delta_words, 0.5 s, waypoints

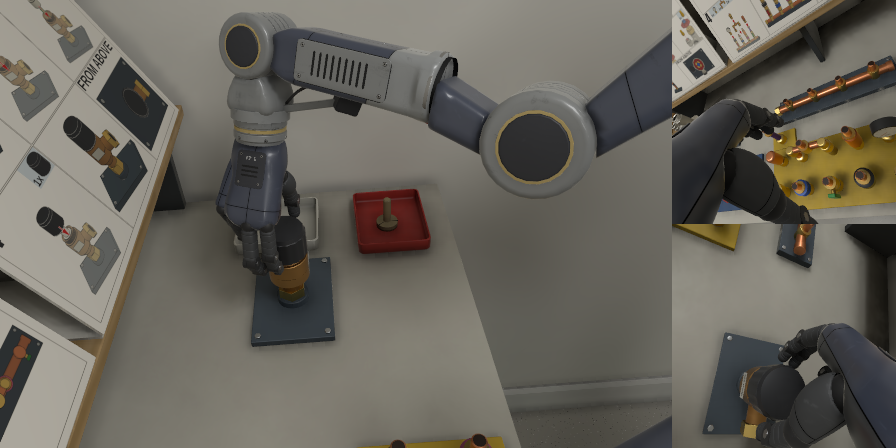R -94 466 526, 10 95 29, -31 31 -90, 68, tips 15 5 124, 23 88 125, 7 88 125, -10 41 67, -21 39 60. L 128 328 107, 0 100 0, 94 0 35, 96, tips 15 12 123, 21 -106 124, 4 -106 125, -13 -107 122, -28 -104 102. Base. Camera 591, -4 65 76, 100 6 0

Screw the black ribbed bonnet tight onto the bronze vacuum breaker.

R right 2 tipaway 2 ccw 59 open 1t500501500i500499500m500501500r500500499l500500500 L right 0 B499500500
